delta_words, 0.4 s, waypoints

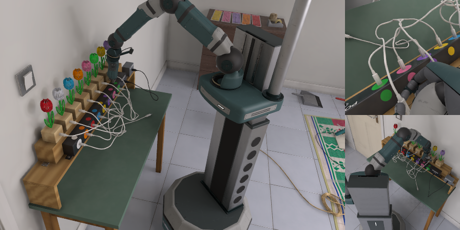R -264 797 1403, -20 72 66, -6 66 -75, 0, tips 18 35 106, 19 55 107, 7 45 62. Base. Camera 1040, 4 59 81, 100 -7 0

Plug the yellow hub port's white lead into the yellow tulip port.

R left 6 away 1 tipaway 0 close 1t503516491i504483488m500500500 B500500500
